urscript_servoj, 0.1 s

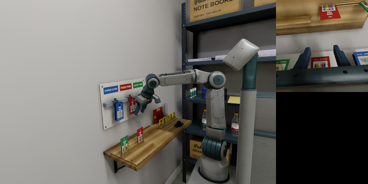R joints -80 -12 -46 102 -28 66 44, 471 135 198, 47 -3 -88, 7 100 0, 54. Torso joints 259. Camera -53 885 470, 57 -81 -15, -82 -57 -5
servoj([-1.4029, -0.2113, -0.8016, 1.7834, -0.4873, 1.1433, 0.7757])
rq_move(130)
set_torso([0.259])

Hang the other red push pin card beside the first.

servoj([-1.3780, -0.2421, -0.7161, 1.9260, -0.5380, 1.0776, 0.8992])
